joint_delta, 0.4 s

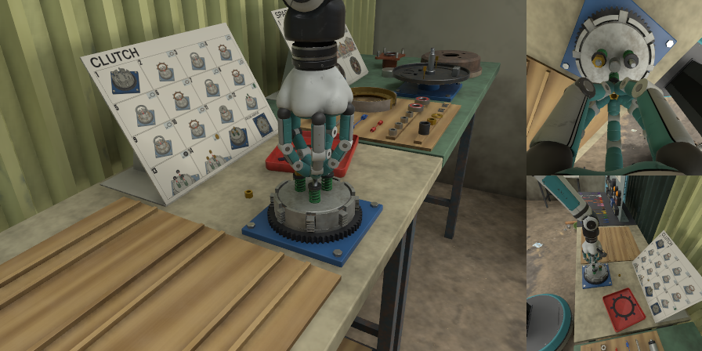R joints 0 33 111 0 36 -155, 558 4 119, 0 0 -100, -91 42 0, 10, tips 0 -13 147, 12 -4 146, 7 10 146, -8 10 146, -13 -4 147. Torso joints 733. Camera 331 532 398, 46 -76 -45, -87 -49 -6

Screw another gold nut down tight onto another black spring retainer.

R500503500500497503490t500512493i486504492m492488492r508487492l517503490
